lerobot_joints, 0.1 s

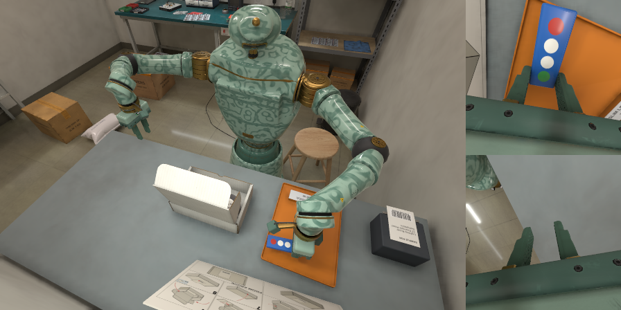R joints 115 64 -85 112 144 -125 5, 484 -313 943, 0 2 -100, 100 -3 0, 33. L joints 101 48 -80 75 123 -115 -14, 621 350 861, 2 -1 -100, -98 -19 -2, 37. Torso joints 185. Base. Camera 896 297 1534, -58 -30 -75, -44 90 -3
{"right_j1.pos": 115.5, "right_j2.pos": 64.2, "right_j3.pos": -84.8, "right_j4.pos": 112.1, "right_j5.pos": 144.0, "right_j6.pos": -125.3, "right_j7.pos": 4.7, "right_grip.pos": 30, "left_j1.pos": 100.9, "left_j2.pos": 48.2, "left_j3.pos": -80.2, "left_j4.pos": 75.4, "left_j5.pos": 123.3, "left_j6.pos": -115.1, "left_j7.pos": -14.0, "left_grip.pos": 34, "t1.pos": 185.5, "forward.pos": 0.0, "left.pos": 0.0, "turn_left.pos": 0.0}

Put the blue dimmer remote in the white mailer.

{"right_j1.pos": 115.4, "right_j2.pos": 64.2, "right_j3.pos": -84.7, "right_j4.pos": 112.0, "right_j5.pos": 144.0, "right_j6.pos": -125.2, "right_j7.pos": 4.6, "right_grip.pos": 30, "left_j1.pos": 104.6, "left_j2.pos": 51.7, "left_j3.pos": -81.9, "left_j4.pos": 88.0, "left_j5.pos": 129.2, "left_j6.pos": -118.5, "left_j7.pos": -4.5, "left_grip.pos": 24, "t1.pos": 185.5, "forward.pos": -0.1, "left.pos": 0.1, "turn_left.pos": 0.0}
